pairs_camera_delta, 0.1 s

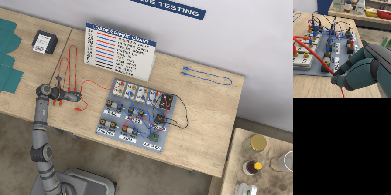R -370 -16 1854, 34 -19 92, 78 60 -17, 0, tips 13 32 105, 14 43 106, 5 38 53. Base. Camera 1957, 2 -29 -96

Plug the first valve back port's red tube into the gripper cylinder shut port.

position x=+23 y=+1 z=+44 rotation rx=-0.5 ry=+0.2 rz=-0.1 thumb thumb_x=+1 thumb_y=+11 thumb_z=-4 index index_x=+2 index_y=-12 index_z=-5 middle middle_x=+0 middle_y=+0 middle_z=+0 | base forward=+0 left=+0 turn_left=+0.0
